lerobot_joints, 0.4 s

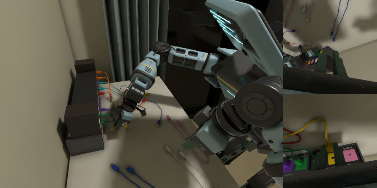R joints 135 38 -116 96 68 -56 68, 652 -219 828, 51 -1 -86, 0 100 -1, 18. L joints 132 48 -62 112 -77 90 -165, 488 159 1092, 30 -41 -86, 80 60 -1, 14. Torso joints 324. Base. Camera 667 404 1433, -19 -81 -56, -97 25 -2
{"right_j1.pos": 135.2, "right_j2.pos": 38.4, "right_j3.pos": -116.3, "right_j4.pos": 96.2, "right_j5.pos": 68.4, "right_j6.pos": -56.0, "right_j7.pos": 67.8, "right_grip.pos": 16, "left_j1.pos": 132.0, "left_j2.pos": 48.0, "left_j3.pos": -61.6, "left_j4.pos": 111.7, "left_j5.pos": -77.3, "left_j6.pos": 90.4, "left_j7.pos": -164.7, "left_grip.pos": 13, "t1.pos": 324.1, "forward.pos": 0.0, "left.pos": 0.0, "turn_left.pos": 0.0}

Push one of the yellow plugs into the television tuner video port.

{"right_j1.pos": 134.0, "right_j2.pos": 34.7, "right_j3.pos": -115.8, "right_j4.pos": 86.7, "right_j5.pos": 73.8, "right_j6.pos": -53.9, "right_j7.pos": 60.9, "right_grip.pos": 8, "left_j1.pos": 132.0, "left_j2.pos": 48.0, "left_j3.pos": -61.6, "left_j4.pos": 111.7, "left_j5.pos": -77.3, "left_j6.pos": 90.5, "left_j7.pos": -164.6, "left_grip.pos": 13, "t1.pos": 323.9, "forward.pos": 0.0, "left.pos": 0.0, "turn_left.pos": 0.0}
